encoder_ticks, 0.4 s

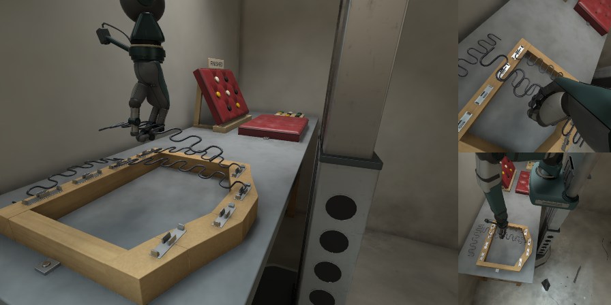R joints -45 67 118 -5 149, 316 267 958, 14 58 -80, -18 -78 -60, 2, tips 16 46 121, 22 65 125, 5 61 126. Torso joints 971. Base. Camera -11 629 1072, 31 -89 -32, -94 -34 2
1530,2815,3387,1993,3740,2,16,46,121,22,65,125,5,61,126,971,0,0,2048

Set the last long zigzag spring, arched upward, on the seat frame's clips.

1422,2858,3301,2031,3743,0,16,54,118,22,63,125,5,59,126,971,0,0,2048
